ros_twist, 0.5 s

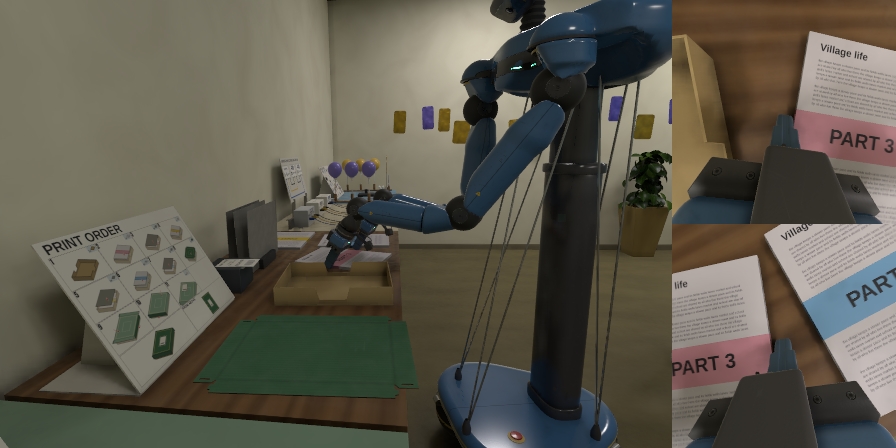R 515 -319 20, 44 -24 -86, -47 -88 0, 0. L 629 -104 20, 45 -23 -86, -47 -88 0, 0. Base. Camera 638 1112 395, -3 -98 -19, -100 4 -4

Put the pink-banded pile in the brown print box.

right_twist: {linear: {x: 0.013, y: 0.024, z: -0.001}, angular: {x: 0.00, y: 0.00, z: 0.00}}
right_gripper: {position: 0.000}
left_twist: {linear: {x: -0.013, y: -0.024, z: 0.001}, angular: {x: 0.00, y: 0.00, z: 0.00}}
left_gripper: {position: 0.000}
cmd_vel: {linear: {x: 0.000, y: 0.000}, angular: {z: 0.000}}
